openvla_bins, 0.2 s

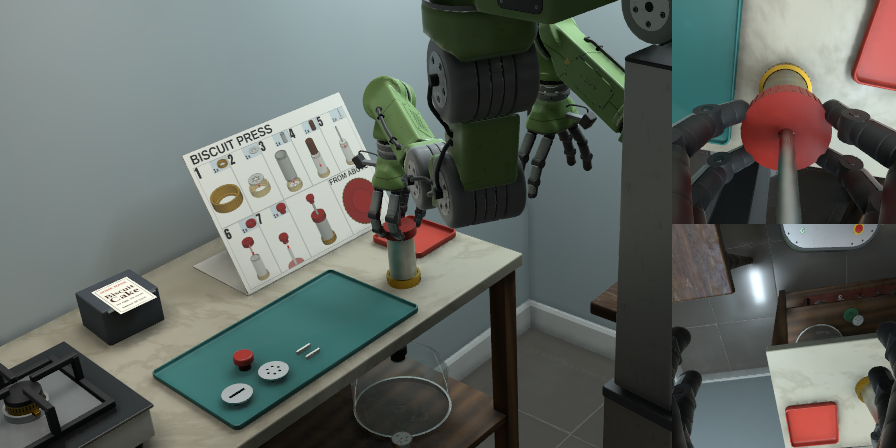R 389 -89 1704, 10 89 45, -78 35 -51, 126, tips 18 -74 147, 18 74 147, -18 74 147, -18 -74 147. L 121 4 1800, 10 89 45, 58 -42 70, 48, tips 20 33 146, 18 -31 146, -18 -28 146, -18 31 145. Base. Camera 947, -10 -89 -45

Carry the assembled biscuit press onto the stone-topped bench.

128 128 128 128 128 128 255 128 128 128 128 128 128 128 128 128 128 128 128 129 129 129 128 128 128 68 128 133 130 128 121 133 128 122 133 128 134 132 128 128 128
